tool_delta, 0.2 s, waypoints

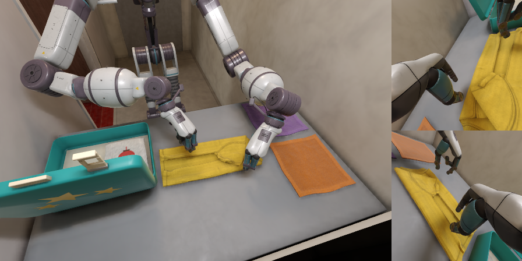R -32 601 433, 2 100 -10, 64 -9 -76, 22, tips 22 29 153, 23 88 154, 9 54 92. L 218 606 359, -2 100 -6, 51 6 86, 22, tips 21 -29 153, 22 -88 155, 9 -55 93. Base. Camera 690, 1 76 65, 100 -2 0

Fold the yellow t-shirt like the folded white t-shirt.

R534506496505504483499t500500500i500500500m500499500 L492513498498501516501t500500500i500500500m500500500 B500500500
